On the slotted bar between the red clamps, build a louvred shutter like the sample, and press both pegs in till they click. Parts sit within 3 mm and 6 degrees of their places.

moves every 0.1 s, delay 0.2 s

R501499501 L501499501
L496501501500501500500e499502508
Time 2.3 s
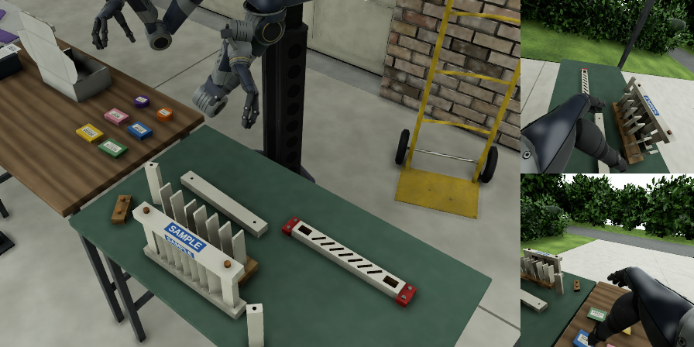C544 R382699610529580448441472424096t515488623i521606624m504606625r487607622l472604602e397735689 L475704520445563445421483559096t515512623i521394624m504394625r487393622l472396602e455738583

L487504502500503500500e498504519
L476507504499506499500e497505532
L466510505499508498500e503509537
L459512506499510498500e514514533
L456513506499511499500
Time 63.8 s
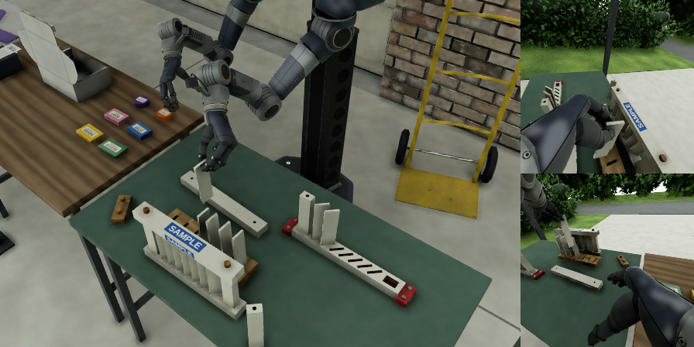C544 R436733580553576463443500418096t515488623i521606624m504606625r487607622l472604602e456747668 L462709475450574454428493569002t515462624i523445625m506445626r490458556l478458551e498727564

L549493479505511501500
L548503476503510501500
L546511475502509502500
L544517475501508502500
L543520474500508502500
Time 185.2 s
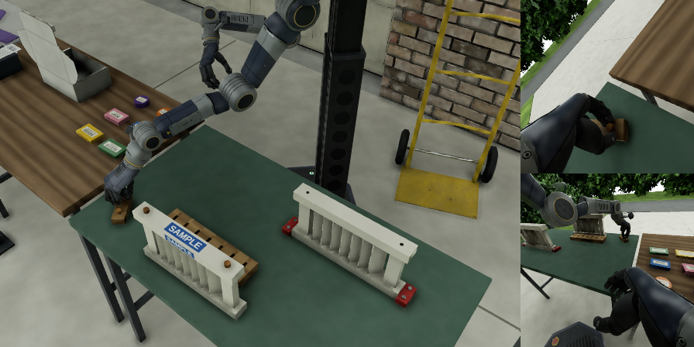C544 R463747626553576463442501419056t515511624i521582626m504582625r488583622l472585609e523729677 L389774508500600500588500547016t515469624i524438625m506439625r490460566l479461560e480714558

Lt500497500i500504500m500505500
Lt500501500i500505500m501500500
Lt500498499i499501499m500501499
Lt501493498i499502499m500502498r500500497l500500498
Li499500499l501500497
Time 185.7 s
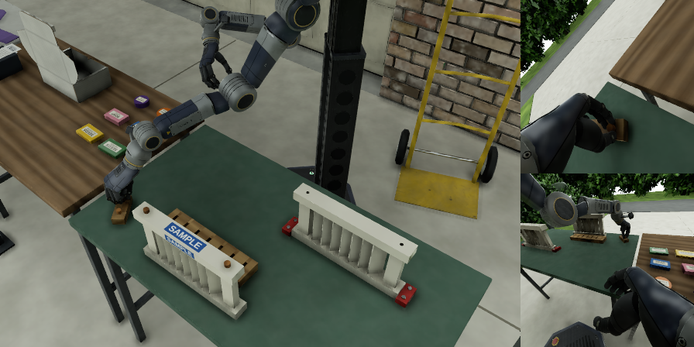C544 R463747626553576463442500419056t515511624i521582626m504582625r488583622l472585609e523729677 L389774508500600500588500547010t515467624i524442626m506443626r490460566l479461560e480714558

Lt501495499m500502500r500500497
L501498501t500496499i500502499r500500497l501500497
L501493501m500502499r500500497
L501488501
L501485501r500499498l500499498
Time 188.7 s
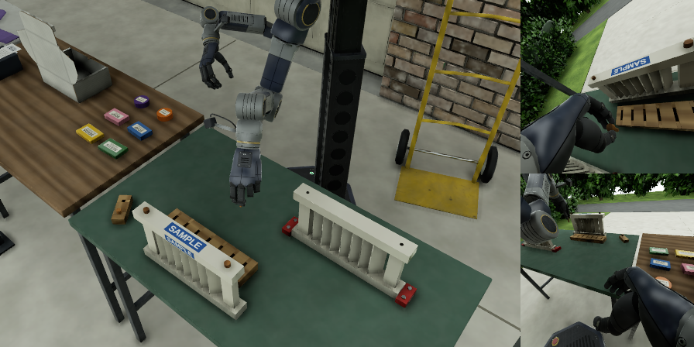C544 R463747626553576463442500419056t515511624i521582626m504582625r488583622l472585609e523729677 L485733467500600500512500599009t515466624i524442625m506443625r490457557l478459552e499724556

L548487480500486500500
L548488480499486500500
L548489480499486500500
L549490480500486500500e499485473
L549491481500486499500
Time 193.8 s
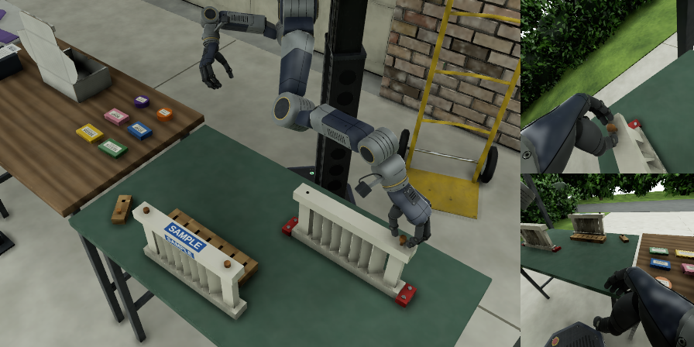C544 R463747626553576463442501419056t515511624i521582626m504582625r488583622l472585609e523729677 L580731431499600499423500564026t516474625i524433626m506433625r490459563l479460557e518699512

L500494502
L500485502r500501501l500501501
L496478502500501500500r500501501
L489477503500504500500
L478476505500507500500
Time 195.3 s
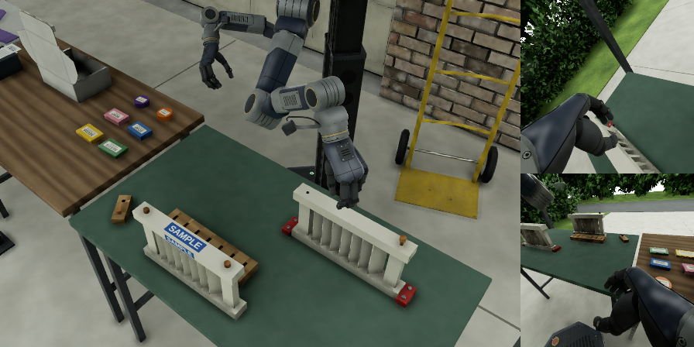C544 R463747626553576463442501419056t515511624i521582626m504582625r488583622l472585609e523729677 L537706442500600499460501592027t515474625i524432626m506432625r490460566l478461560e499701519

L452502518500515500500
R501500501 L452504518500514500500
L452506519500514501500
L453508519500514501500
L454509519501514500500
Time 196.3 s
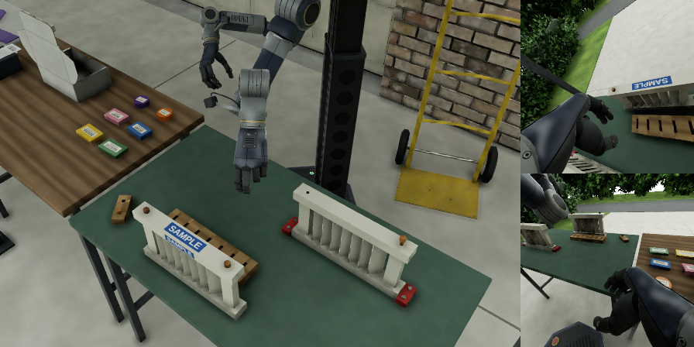C544 R463747626553576463442501419056t515511624i521582626m504582625r488583622l472585609e523729677 L484712461500600500513500599027t515474625i524432626m506432625r490460566l478461560e487713542

L453510519500514500500
L453511519500514500500
L454512519500514501500
L454513519500513501500
L455516518500513500500
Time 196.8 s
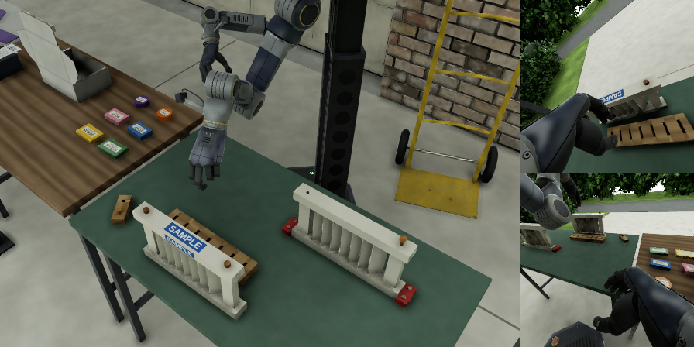C544 R463747626553576463442501419056t515511624i521582626m504582625r488583622l472585609e523729677 L458719471500600500538500593027t515474625i524432626m506432625r490460566l478461560e486716551

L456519518500513500500
L457520518500513501500
L457522517500513501500
L458524517499513500500
L459525516499512500500
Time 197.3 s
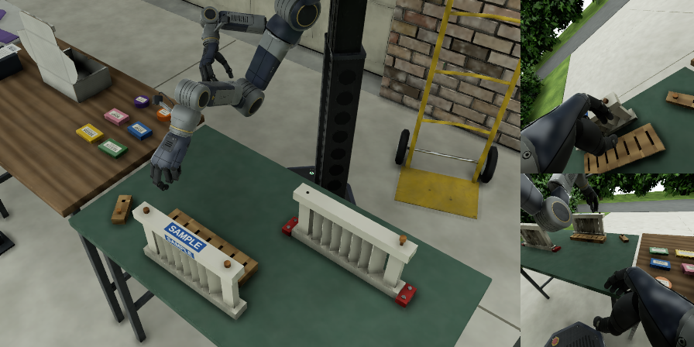C544 R463747626553576463442501419056t515511624i521582626m504582625r488583622l472585609e523729677 L433729480500600500559500580027t515474625i524432626m506432625r490460566l478461560e485717556

L460527515500512501500
L461530515500512501500
L463532514500511501500
L464533513500511501500
L465534513499510501500
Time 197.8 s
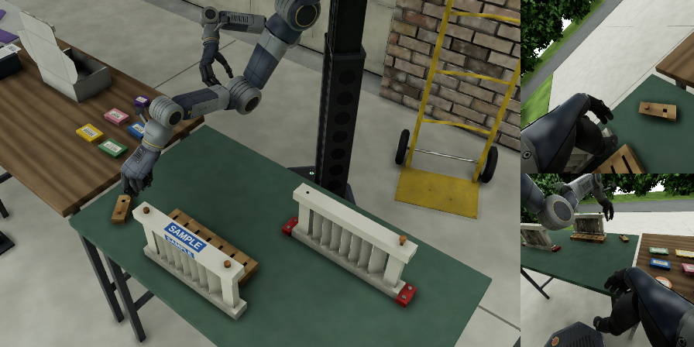C544 R463747626553576463442500419056t515511624i521582626m504582625r488583622l472585609e523729677 L410745489500600500576499565027t515474625i524432626m506432625r490460566l478461560e483716557

L468534512499509501500
L471531511500509501500
L477525508500507501500
L484517505499505500500
L491509503499503500500
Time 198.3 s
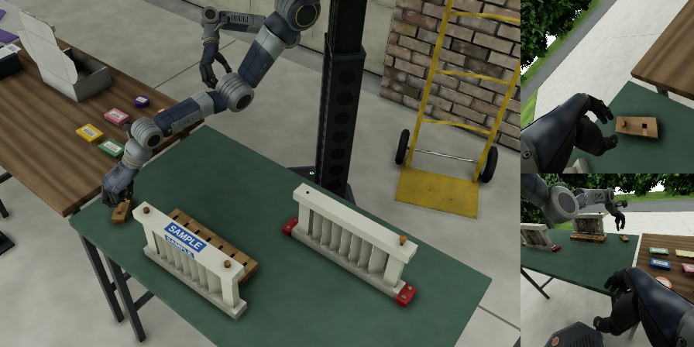C544 R463747626553576463442500419056t515511624i521582626m504582625r488583622l472585609e523729677 L392763495500600501587500550027t515474625i524432626m506432625r490460566l478461560e478711555

hold
L501499501500500501500
hold
hold
hold
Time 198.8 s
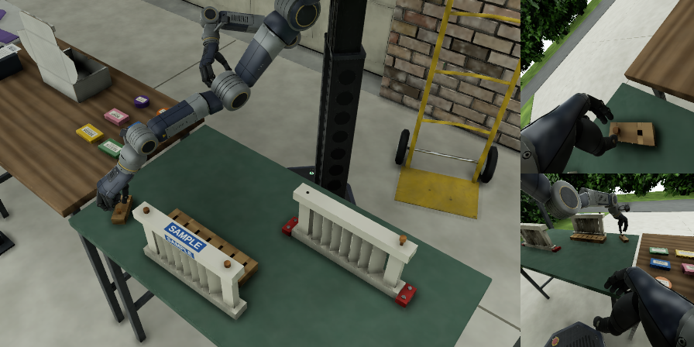C544 R463747626553576463442500419056t515511624i521582626m504582625r488583622l472585609e523729677 L389767496500600500589500546027t515474625i524432626m506432625r490460566l478461560e475708552

L501507501
L501514501500501500500
L502515501
L502511500
L501506500
L501501501
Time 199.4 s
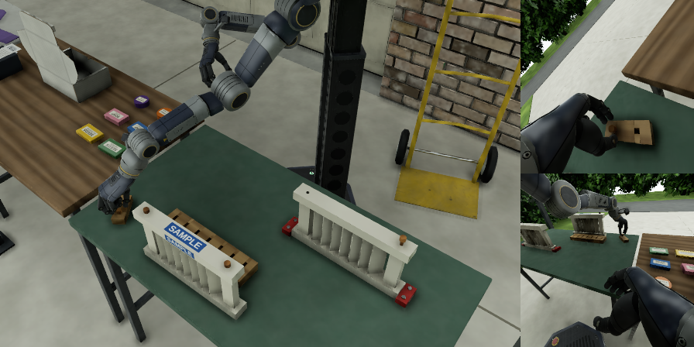C544 R463747626553576463442501419056t515511624i521582626m504582625r488583622l472585609e523729677 L389772496500600500589500546027t515474625i524432626m506432625r490460566l478461560e475708551

hold
hold
Lt500495500i499506500m500505500
Lt500494500i499507500
Li500507500m500505500
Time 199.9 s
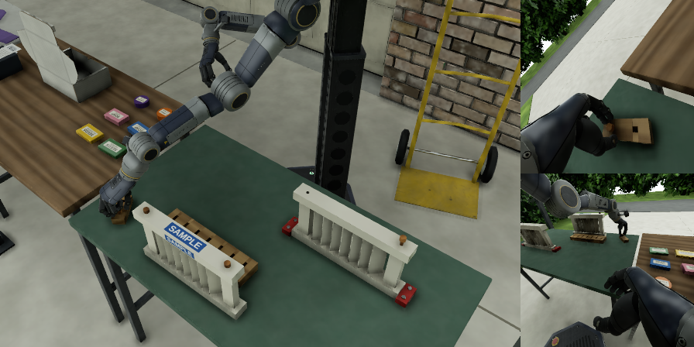C544 R463747626553576463442500419056t515511624i521582626m504582625r488583622l472585609e523729677 L389774496500600500589500546027t515474625i524432626m506432625r490460566l478461560e475708551

Lt500495500i500507500m500506500
Lt500495500i500507500m500505500
Lt500495500i500507500m500506500
Lt500499500i500506500m500503500
Lt500495498i499504498m500502498l501500499
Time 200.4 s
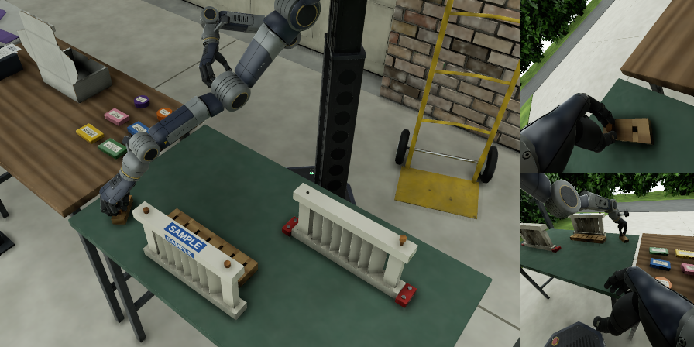C544 R463747626553576463442501419056t515511624i521582626m504582625r488583622l472585609e523729677 L389774496500600500589500546011t515467625i524442626m507440626r490460566l478461560e475708551

Lt501491497i499504498m499503498r500500497l501500497
Li499502498
L501498501t501490498i499505499m500505499r500500497
L501493501i499505498r500500497l501500497
L501488501t501492498i499506498m500506498
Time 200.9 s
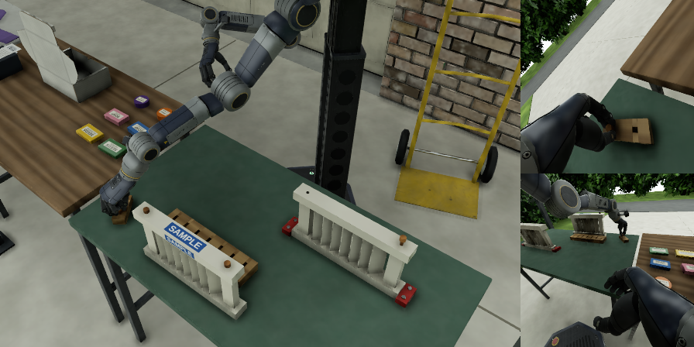C544 R463747626553576463442501419056t515511624i521582626m504582625r488583622l472585609e523729677 L389774496500600500589500546008t515465624i524444626m506441625r490460564l479461557e475708551

L501485501
L501483500r500499497l500499498
L505482500
L511482499
L521481498500498500500
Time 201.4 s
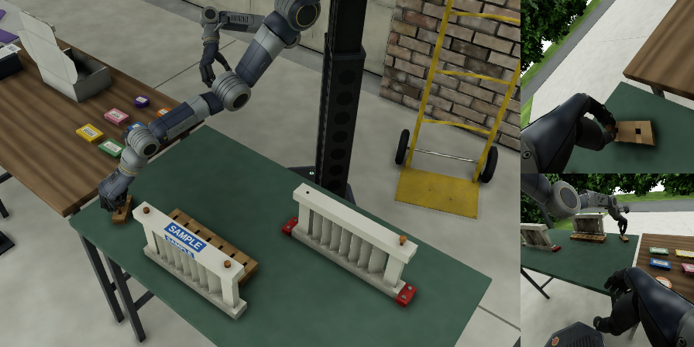C544 R463747626553576463442501419056t515511624i521582626m504582625r488583622l472585609e523729677 L389768496500600500589500546007t515465625i524445626m506441626r491460560l479461554e475709552

L530480497500497500500i499504499r499499499l500499499
L538478496500497500500e516515512
L543476494500497500500
L546475493500496500500
L547476493500496499500
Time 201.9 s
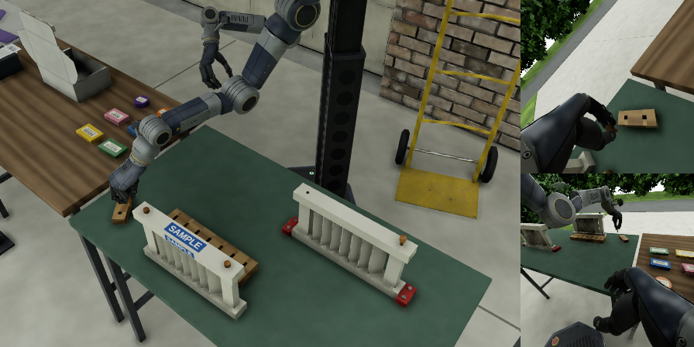C544 R463747626553576463442501419056t515511624i521582626m504582625r488583622l472585609e523729677 L401758494500600500587501549007t515465625i525445626m506441626r490459558l479459552e482715557

L548477493501496499500
L548478493501496499500
L548479493500496500500
L549480493500496500500
L550480493501496499500
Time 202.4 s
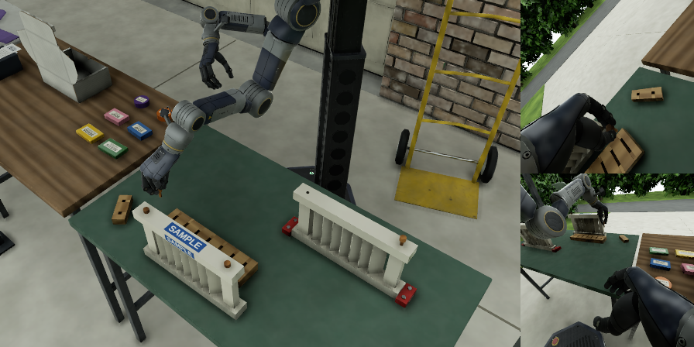C544 R463747626553576463442501419056t515511624i521582626m504582625r488583622l472585609e523729677 L424746491500600500584500554007t515465625i525445626m506441626r490458558l479459552e493722560

L549480493501496499500
L549481493500496500500
L550482493500496500500
L550482493500496500500
L550484493500496499500
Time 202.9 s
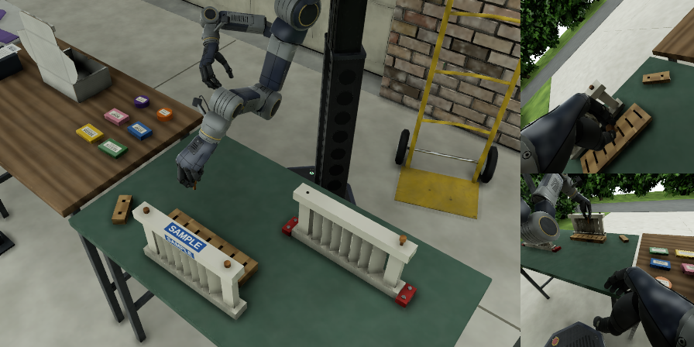C544 R463747626553576463442501419056t515511624i521582626m504582625r488583622l472585609e523729677 L453735487500600500579501561007t515465625i525445626m506441626r490458558l479459552e499725560

L550485493501496499500
L550486493501496500500
L551488493500496500500
L552490493500496500500
L552493493500496500500
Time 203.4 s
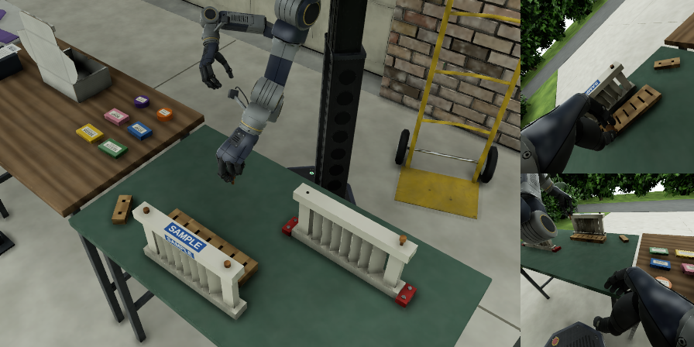C544 R463747626553576463442501419056t515511624i521582626m504582625r488583622l472585609e523729677 L480726483500600500574500567007t515465625i525445626m506441626r490458558l479459552e502724555

L552496493500496499500
L552499493500496499500
L551501494500496500500
L546504494500496500500
L539506495500496500500
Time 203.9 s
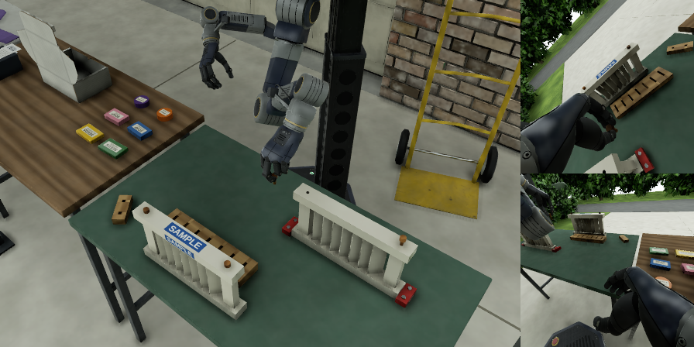C544 R463747626553576463442501419056t515511624i521582626m504582625r488583622l472585609e523729677 L505723479500600500569500572007t515465625i525445626m506441626r490458558l479459552e505722546

L530506497e504497490
L521504498500498499500
L511502500
hold
L501499501
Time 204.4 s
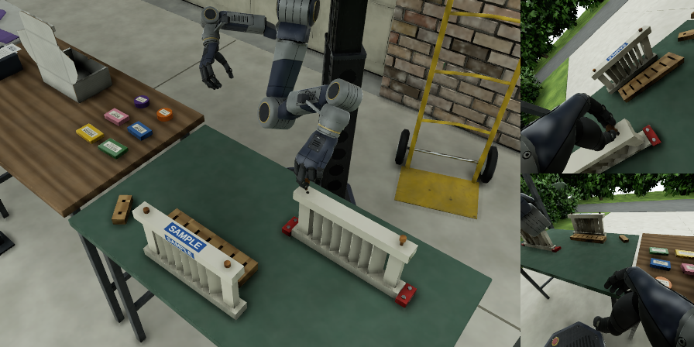C544 R463747626553576463442501419056t515511624i521582626m504582625r488583622l472585609e523729677 L526726476499600500565501576007t515465625i525445626m506441626r490458558l479459552e508720540

hold
hold
L500501501501500501500t502493498i498504498m500505498r500499500
L499503501502500501500m500504498l500500501
L500504501t501494498i499503499r500500501
L500505501r500501502l500500502
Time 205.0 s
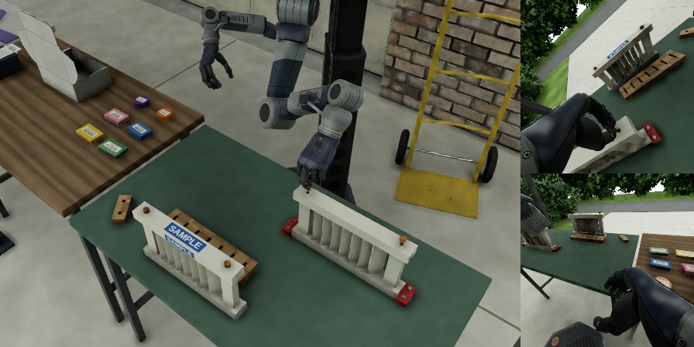C544 R463747626553576463442501419056t515511624i521582626m504582625r488583622l472585609e523729677 L527727476500600501564500577007t515465625i524445626m506441626r490458558l479459552e509720539

L500505501t500495499m500503499
L501504501r500500502l501501502
L501503501i499503499
L501502501
L501501501r500500501l500500501
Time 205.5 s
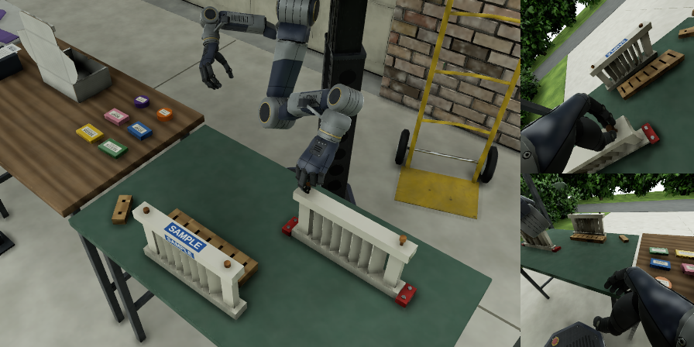C544 R463747626553576463442501419056t515511624i521582626m504582625r488583622l472585609e523729677 L527730476499600502564499577008t515466625i524445626m506442626r490459560l478459554e509721541

hold
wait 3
Lt500497499i500501499m500501499
Lt500499500i500501500m500501500
Lt500502500i500498500m500498500
Lt500503500i500497500m500497500
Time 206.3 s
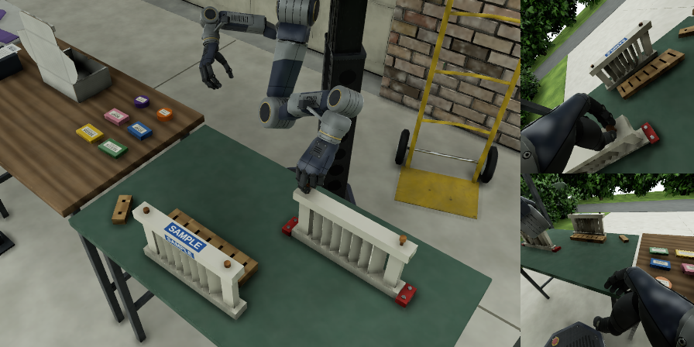C544 R463747626553576463442501419056t515511624i521582626m504582625r488583622l472585609e523729677 L527730476499600502564499577008t515466625i524445626m506441626r490459561l478460556e509721541

Lt500504500i500496500m500496500
Lt500507500i500489500m500493500r500500501l500500501
Li499489500m500493500r500500502l500500502
Lt500504499i499492499l501501503
Lr500500502
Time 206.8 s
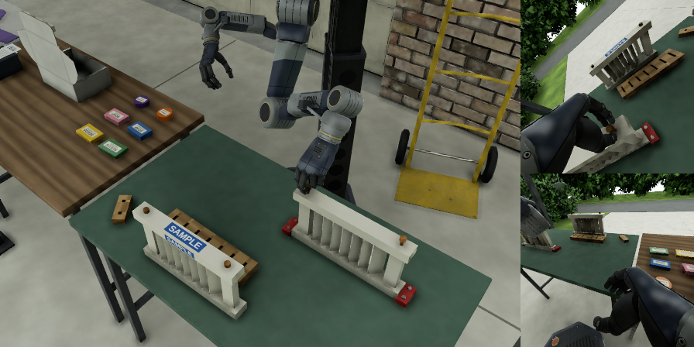C544 R463747626553576463442501419056t515511624i521582626m504582625r488583622l472585609e523729677 L527730475499600502564499577018t515471625i524440626m506437626r490459562l478460556e509721541

Lr500500502l500500501
Ll500500501
Lm500501499r500501501
L501495501r500501501
L501488501
L501481501
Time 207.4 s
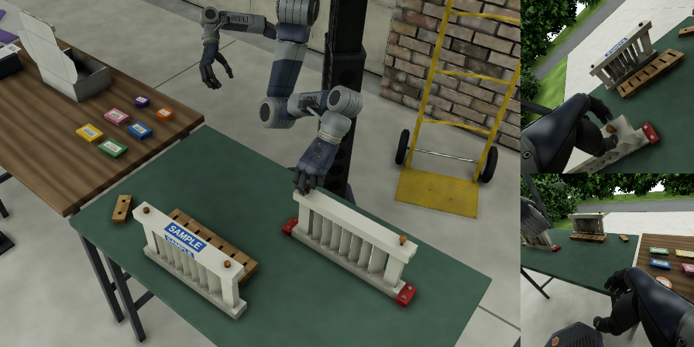C544 R463747626553576463442501419056t515511624i521582626m504582625r488583622l472585609e523729677 L527730476499600502564499577028t515475624i523432625m506432625r490459565l479461559e509721541

L501476501e510494486
L502475500e528501492
L502479501e540505499
L501487503e533504503
Le515501502
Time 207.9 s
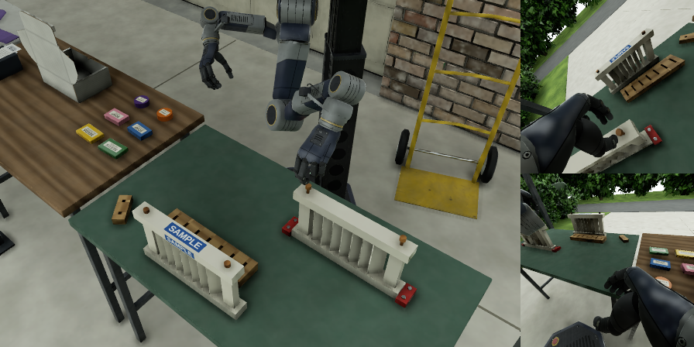C544 R463747626553576463442501419056t515511624i521582626m504582625r488583622l472585609e523730677 L527720475500600502564499577027t515475624i523432625m506433625r490460566l479461560e514720536

hold
hold
hold
L501499501
Lt515495500i501488501m500494502r500500502
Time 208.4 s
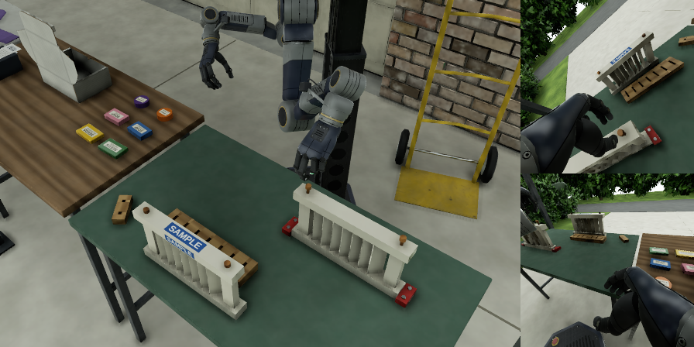C544 R463747626553576463442501419056t515511624i521582626m504582625r488583622l472585609e523730677 L527717476499600502564499577027t515475624i523432625m506433625r490460566l479461560e522721537

Lt539475492i503461497m500477505r500502515l500501506
Lt550456477i503438483m500444498r496477547l496492530
Lt537442461i502444476m498432485r493426548l487458544
Lt504440455i500464477m498445479r492395514l479427527
Lt487459469i500483485m498471482l483429500
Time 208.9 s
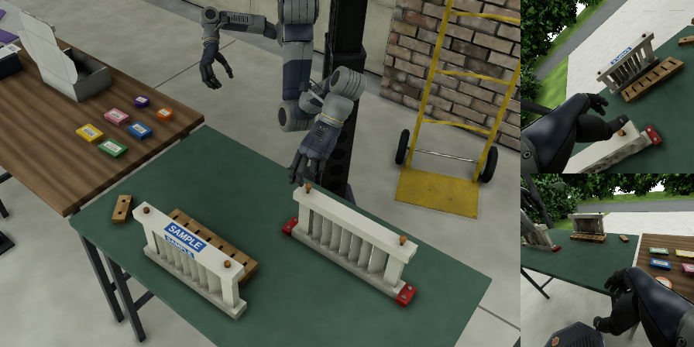C544 R463747626553576463442501419056t515511624i521582626m504582625r488583622l472585609e523730677 L527717476499600502564499577042t561446612i526383618m506394629r489454599l480459578e522721537

Lt488482486i500495496m499489491r500469486l492461489
Lt495500502i497507507m499501500r501497497l499489492
Lt498515510i491538525m499536516r501522513l500503502
Lt491528514i491570527m500586505r504569511l507538511
Lt479540509i495579516m502594470r506594477l516570493
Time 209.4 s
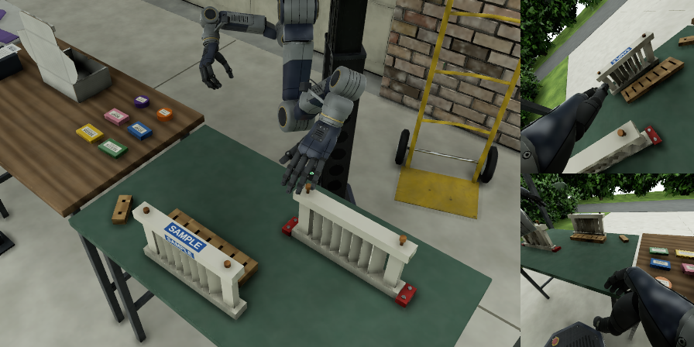C544 R463747626553576463442501419056t515511624i521582626m504582625r488583622l472585609e523730677 L527717476499600502564499577026t558397575i526360602m504353608r483362604l458386593e522721537

Lt468545499i499559502m503565453r506574452l517567468
Lt475533495i500531496r503532455l507539457
Lt486519494i500510497r501505480
Lt494504496m500501494r501501493l504501492
Lt498502498r500500495l501500497
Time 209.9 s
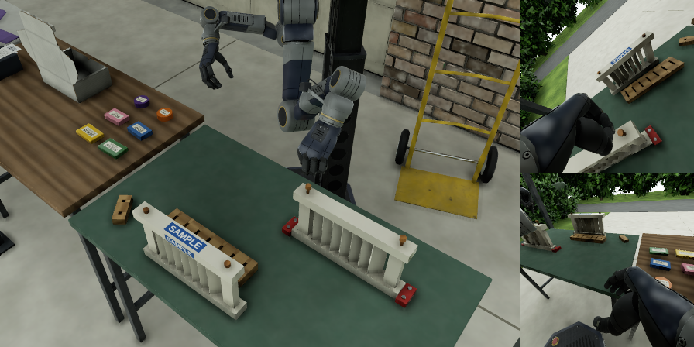C544 R463747626553576463442501419056t515511624i521582626m504582625r488583622l472585609e523730677 L527717476499600502564499577000t526452585i517450625m506456579r490460572l476462566e522721537

L501501501498500502500t497502498i500501500m500500497l501500498
L502503501496500504500
L502506502493500506500
L503507502490500508500
L503508503488500509500
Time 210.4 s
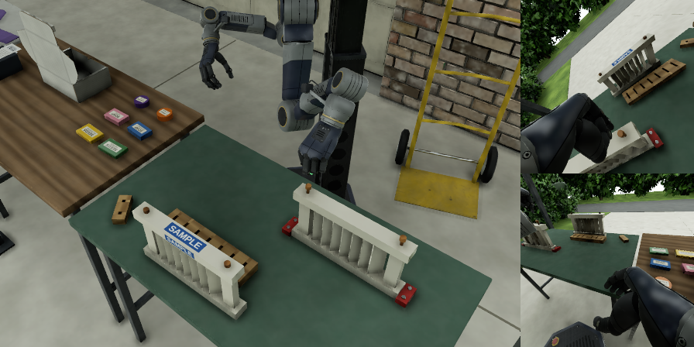C544 R463747626553576463442501419056t515511624i521582626m504582625r488583622l472585609e523730677 L527718475496600498564505577000t521456581i517452625m506456575r490460566l478462560e522722539

L504509503487500509500
L503509502488500508500
L503508502490500507500
L502506501493500506500
L502503501496500504500
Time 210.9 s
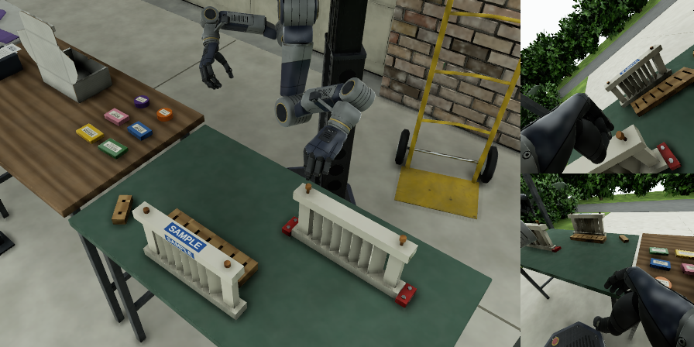C544 R463747626553576463442501419056t515511624i521582626m504582625r488583622l472585609e523730677 L527723475480595477561530573000t521456580i517452625m506456575r490460566l478462560e521727552

L501501501498500502500
L501500501
hold
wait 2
L501505501
L501510501
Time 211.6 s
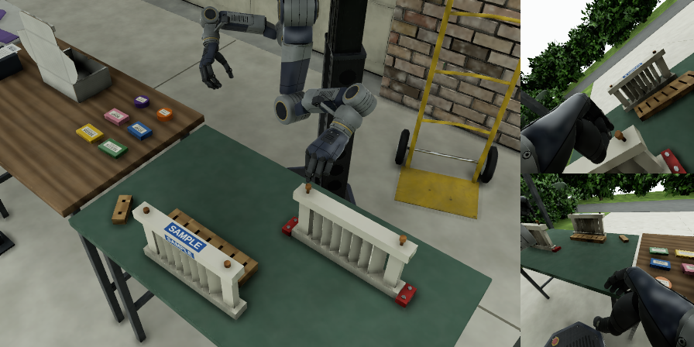C544 R463747626553576463442501419056t515511624i521582626m504582625r488583622l472585609e523730677 L528725475476593471560538571000t521456580i517452625m506456575r490460566l478462560e521728557

L501510501
L501508501
L501507501
L501508501
L501509501
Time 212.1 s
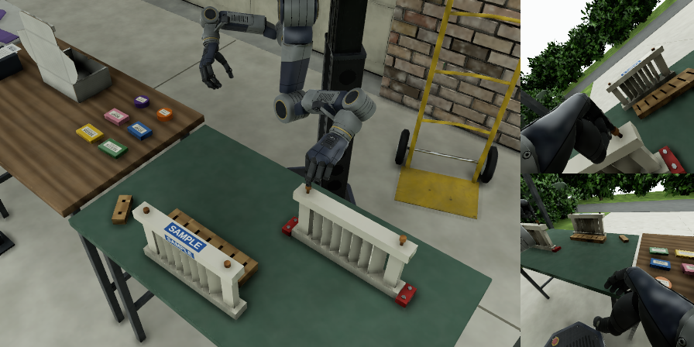C544 R463747626553576463442501419056t515511624i521582626m504582625r488583622l472585609e523730677 L528729475476593471560538571000t521456580i517452625m506456575r490460566l478462560e521729560

L501509501
L501509501
L501511501
L501513500i500503499
L500515500i501504499
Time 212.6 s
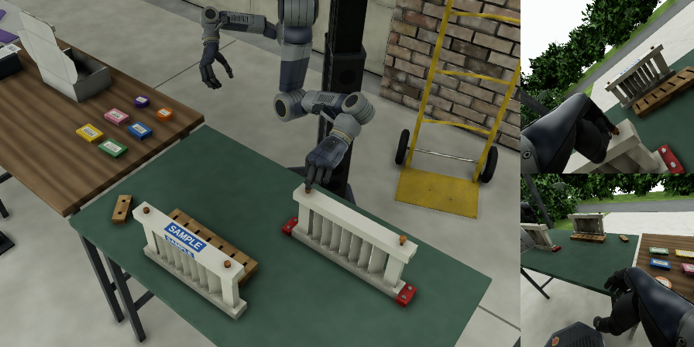C544 R463747626553576463442500419056t515511624i521582626m504582625r488583622l472585609e523729677 L528731475475592470560539570000t521456580i517450625m506456575r490460566l478462560e521729562

L500513500
L501514501i501504499
L501514500
hold
Li500505498
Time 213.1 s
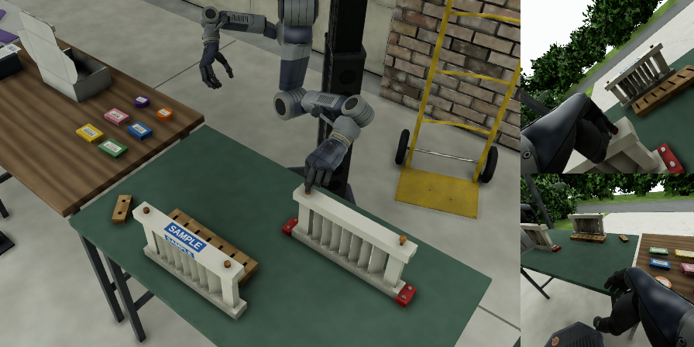C544 R463747627553576462442500419056t515511624i521582626m504582625r488583622l472585609e523729677 L528733475475592469559540570000t521456580i517451625m506456575r490460566l478462560e521729563

hold
L500512499i501506498
L501502500
L501491499
L502479497501498500500i501505498
L504469496501496500500i500501500
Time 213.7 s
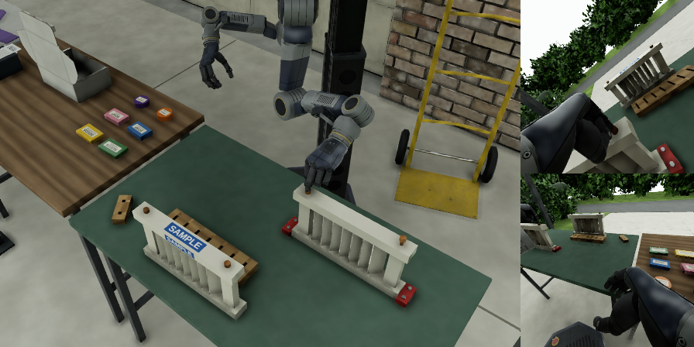C544 R463747627553576462442500419056t515511624i521582626m504582625r488583622l472585609e523730677 L528733475475592470560539571000t521456580i517452625m506456574r490460566l478462560e521729563

L510464493501493500500i499497501
L516464487502489501500
L521466482503485501500
L524470479502483501500i500498501
L526477478502483501500
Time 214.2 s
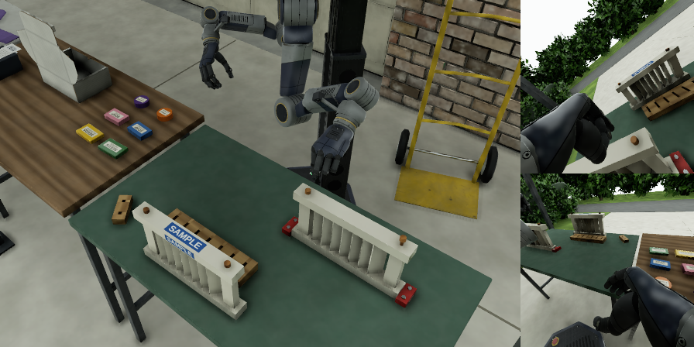C544 R463747626553576463442500419056t515511624i521582626m504582625r488583622l472585609e523730677 L532718471478593470551537578000t521456580i517454624m506456575r490460566l478462560e521726550

L527485477502483500500
L528494476501483500500
L530504476500483500500
L531513475500482499500
L532520474500482499500
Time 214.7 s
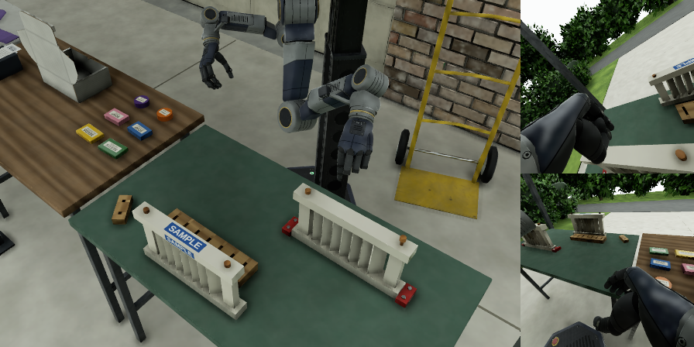C544 R463747626553576463442501419056t515511624i521582626m504582625r488583622l472585609e523730677 L546708458487594469524533591000t521456580i518452625m506456575r490460566l478462560e523720536

L532522474500483499500
L533522475499483499500
L533520475498482498500
L533517476498482497500
L530513479498484497500
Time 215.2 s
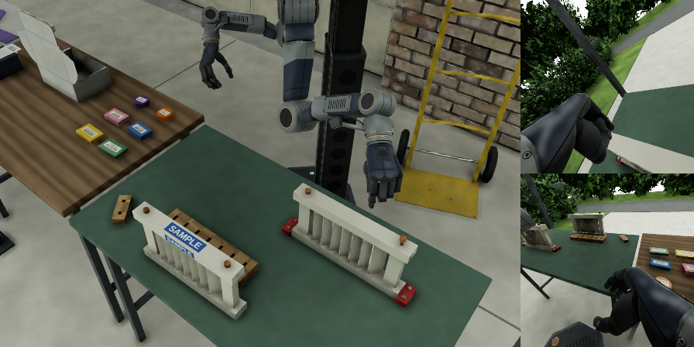C544 R463747626553576463442501419056t515511624i521582626m504582625r488583622l472585609e523730677 L563717444498594467494533594000t521456580i518452625m506456575r490460566l478462560e523719533

L526510483498487497500
L519507487498490498500
L513504492498493498500
L507501497
hold
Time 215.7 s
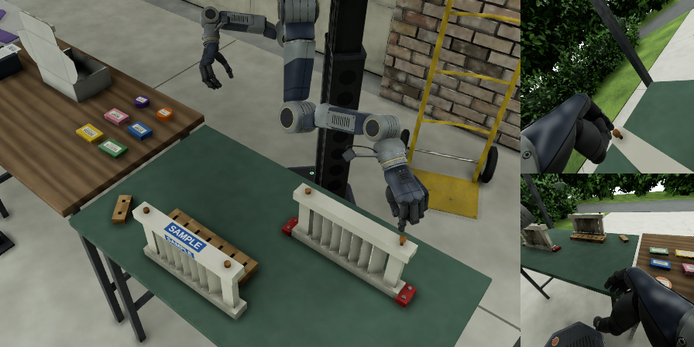C544 R463747626553576463442501419056t515511624i521582626m504582625r488583622l472585609e523730677 L578724433510593466472536589000t521456580i518452625m506456575r490460566l478462560e523716529

hold
L500500501
hold
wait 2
L500505502
L500510502
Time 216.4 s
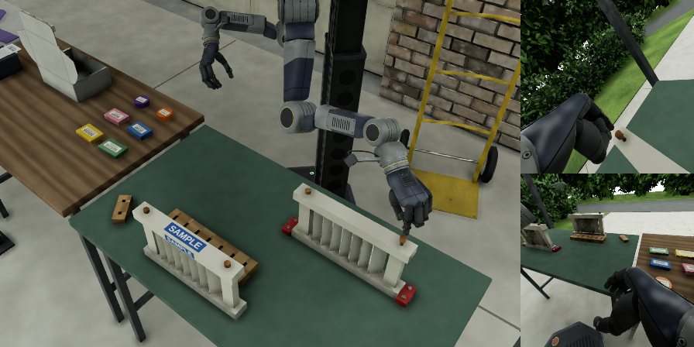C544 R463747626553576463442501419056t515511624i521582626m504582625r488583622l472585609e523730677 L580725431513593465469537587000t521456580i518452625m506456575r490460566l478462560e523716529

L500510501
L501508501
L501507501
L501508501
L501509501
